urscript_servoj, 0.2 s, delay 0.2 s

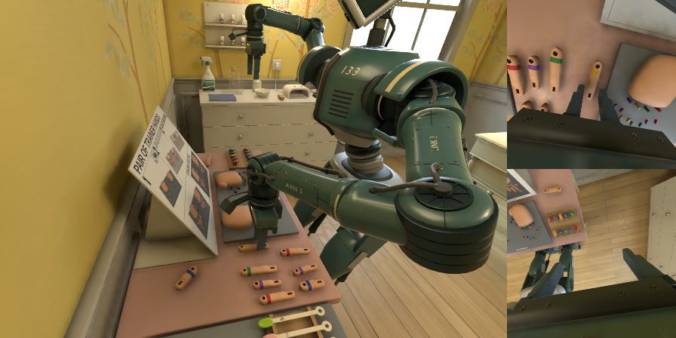R joints 36 119 -14 123 124 -96 22, 260 -404 333, 0 0 -100, 0 -100 0, 110. L joints 74 55 -97 120 72 -78 66, 365 207 33, 0 -1 -100, -3 -100 1, 27. Torso joints 390. Base. Camera 495 621 488, -21 -84 -50, -97 22 4
servoj([0.6264, 2.0849, -0.2475, 2.1525, 2.1577, -1.6820, 0.3886]) # right
rq_move(0) # right
servoj([1.2963, 0.9558, -1.6888, 2.0925, 1.2624, -1.3547, 1.1488]) # left
rq_move(193) # left
set_torso([0.390])
set_base([0.000, 0.000, 0.0000])

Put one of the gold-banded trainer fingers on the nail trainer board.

servoj([1.2658, 0.9488, -1.7021, 2.0726, 1.2295, -1.3268, 1.1413]) # left
